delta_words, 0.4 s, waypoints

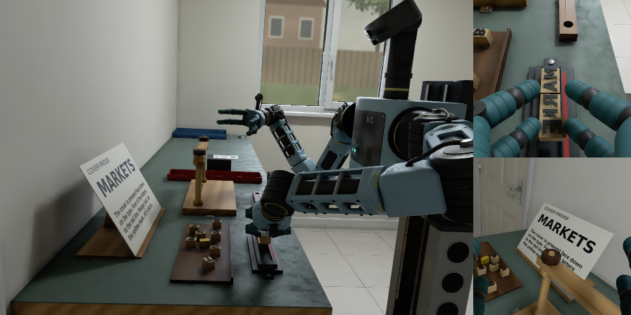R 1 120 1212, -64 7 -76, -76 -19 62, 112, tips 19 -66 131, 19 66 131, -19 66 131, -19 -66 131. L 86 327 819, -4 62 79, 100 0 5, 19, tips 19 18 131, 19 -17 131, -19 -18 131, -19 18 131. Base. Camera 403, 1 19 98, 100 -5 0

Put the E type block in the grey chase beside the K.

R right 0 tipaway 0 L left 2 down 18 near 1 cw 1 close 1t500499499i500499500m500507497r500493498 B500500500
